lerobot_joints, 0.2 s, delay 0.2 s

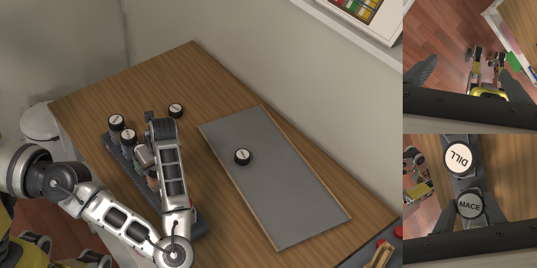R joints 132 112 -110 138 -78 97 158, 261 -340 942, 19 25 -95, 80 -60 0, 47. L joints -13 139 42 98 141 -99 37, 348 249 1169, 0 0 -100, 0 -100 0, 110. Torso joints 338. Base. Camera -479 -719 1973, 64 21 -74, 31 -95 0
{"right_j1.pos": 131.8, "right_j2.pos": 112.1, "right_j3.pos": -110.2, "right_j4.pos": 138.2, "right_j5.pos": -78.3, "right_j6.pos": 97.0, "right_j7.pos": 158.3, "right_grip.pos": 43, "left_j1.pos": -12.6, "left_j2.pos": 138.8, "left_j3.pos": 42.2, "left_j4.pos": 98.2, "left_j5.pos": 140.8, "left_j6.pos": -99.4, "left_j7.pos": 37.1, "left_grip.pos": 100, "t1.pos": 337.6, "forward.pos": 0.0, "left.pos": 0.0, "turn_left.pos": 0.0}

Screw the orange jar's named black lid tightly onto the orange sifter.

{"right_j1.pos": 131.8, "right_j2.pos": 112.3, "right_j3.pos": -110.3, "right_j4.pos": 138.3, "right_j5.pos": -78.4, "right_j6.pos": 96.9, "right_j7.pos": 158.3, "right_grip.pos": 56, "left_j1.pos": -12.6, "left_j2.pos": 138.8, "left_j3.pos": 42.2, "left_j4.pos": 98.2, "left_j5.pos": 140.8, "left_j6.pos": -99.4, "left_j7.pos": 37.1, "left_grip.pos": 100, "t1.pos": 337.5, "forward.pos": 0.0, "left.pos": 0.0, "turn_left.pos": 0.0}
